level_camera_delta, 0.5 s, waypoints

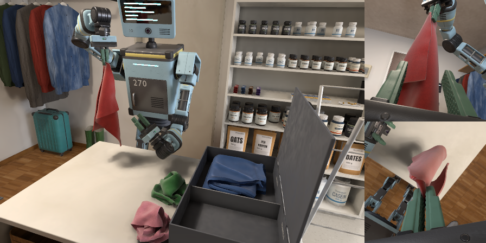R -359 144 1156, 5 99 -10, -87 0 -50, 4. L -205 393 1094, -67 -71 22, 32 -1 95, 49. Base. Camera 1467, 1 35 94, 100 -4 0

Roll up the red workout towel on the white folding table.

R500500500500545500496 L489499503503501510496 B500500500
